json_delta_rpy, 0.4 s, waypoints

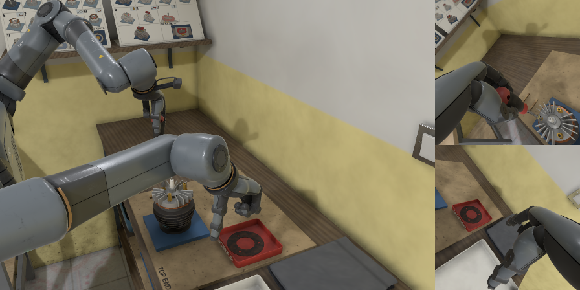R 517 -342 282, 0 1 -100, 94 35 0, 71, tips 17 -13 122, 29 105 124, 6 43 74, -13 40 66. L 490 54 352, 0 1 -100, -42 -91 -1, 27, tips 16 -24 124, 25 -69 125, 6 -67 125, -13 -40 66. Base. Camera 223 -862 738, 40 81 -43, 89 -45 -2

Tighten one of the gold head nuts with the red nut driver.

{"right": {"position": {"x": -0.5, "y": 2.1, "z": 1.0}, "rotation": {"roll": -0.1, "pitch": 0.0, "yaw": 0.0}, "thumb": {"thumb_x": 0.1, "thumb_y": 0.0, "thumb_z": 0.0}, "index": {"index_x": -0.1, "index_y": 0.4, "index_z": 0.2}, "middle": {"middle_x": 0.0, "middle_y": 0.0, "middle_z": 0.1}, "ring": {"ring_x": -0.2, "ring_y": 0.0, "ring_z": -0.4}}, "left": {"position": {"x": -0.9, "y": 2.0, "z": 0.1}, "rotation": {"roll": -0.3, "pitch": 0.4, "yaw": -52.3}, "grip": 0.11, "thumb": {"thumb_x": 1.7, "thumb_y": -16.5, "thumb_z": -4.6}, "index": {"index_x": -1.0, "index_y": 7.8, "index_z": -2.3}, "middle": {"middle_x": 0.0, "middle_y": 5.5, "middle_z": -2.3}, "ring": {"ring_x": -0.1, "ring_y": 0.0, "ring_z": -5.1}}}
